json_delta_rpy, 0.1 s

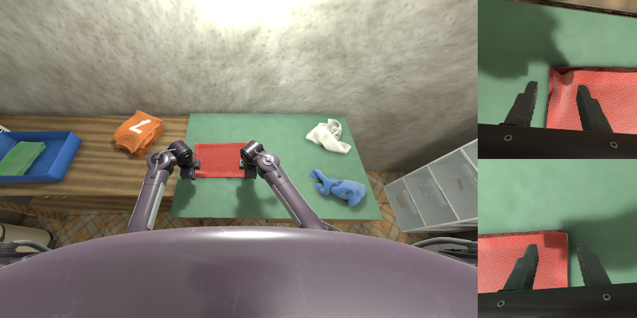R 470 -45 50, 11 0 -99, -99 -1 -11, 44. L 468 203 49, 10 1 -99, 99 2 10, 44. Base. Head 0 60. Camera 122 1 779, 50 0 -87, 0 -100 0

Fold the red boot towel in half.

{"right": {"position": {"x": 0.1, "y": -3.3, "z": 3.5}}, "left": {"position": {"x": 0.9, "y": 0.6, "z": 2.5}, "rotation": {"roll": -0.6, "pitch": 0.0, "yaw": 2.0}}}
